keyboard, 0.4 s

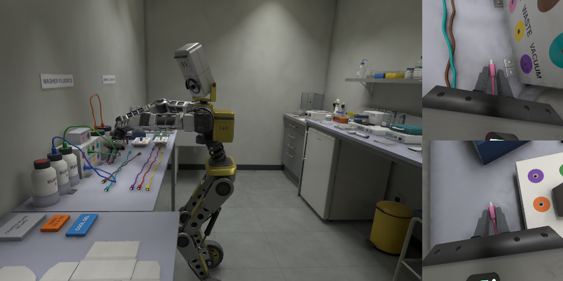R -602 473 1800, -8 82 57, 99 0 14, 16. L -553 470 1377, -16 82 -55, -96 0 28, 20. Base. Camera 489, 1 24 97, 100 -3 0

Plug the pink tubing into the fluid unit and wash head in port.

R> x16 L> a1 f4 s2
